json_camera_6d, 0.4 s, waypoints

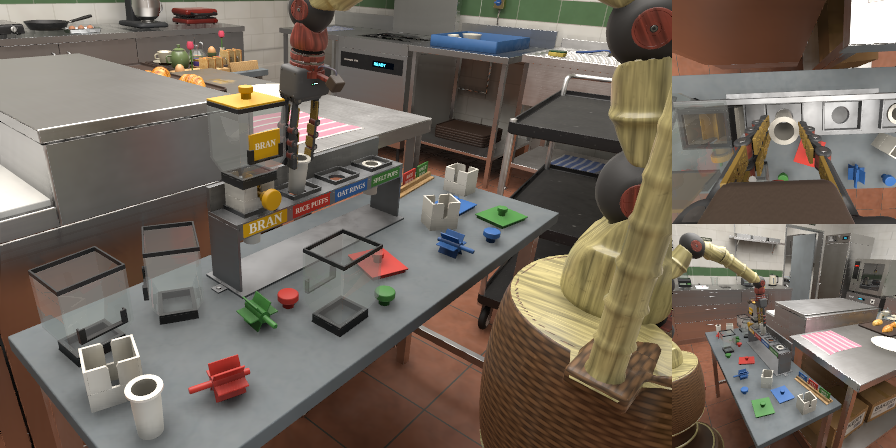R -75 -144 1060, -12 86 50, 67 -30 68, 46. Base. Camera 566, 3 -90 -43
{"arm": {"position": [-0.075, -0.144, 1.060], "rotation": [-0.730, -0.414, 0.544, 0.673, -0.300, 0.676], "gripper": 0.046}, "base": [0.000, 0.000, 0.000]}

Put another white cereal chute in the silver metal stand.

{"arm": {"position": [-0.078, -0.142, 1.064], "rotation": [-0.736, -0.359, 0.573, 0.673, -0.305, 0.674], "gripper": 0.043}, "base": [0.000, 0.000, 0.000]}
